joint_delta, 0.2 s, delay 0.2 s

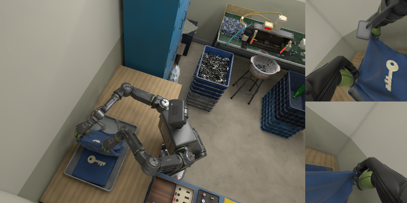R joints 100 41 -94 81 66 -36 35, 691 -169 1055, 41 15 -90, 84 30 44, 1, tips 18 43 122, 25 61 126, 4 58 127, -13 50 121, -28 52 110. L joints 124 5 -109 93 74 -78 100, 527 -43 1058, 19 3 -98, -97 -16 -20, 0, tips 17 -47 122, 17 -60 126, 4 -56 125, -13 -51 121, -27 -52 109. Torso joints 364. Base. Camera 509 499 2490, -24 -48 -84, -94 32 9

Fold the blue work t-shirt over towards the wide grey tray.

R502576507547485482509499t502526487i496478491m500487494r500501500l500500500 L494444511456503518483500t502475487i503522491m500508496r500500500l500500500 B500506540
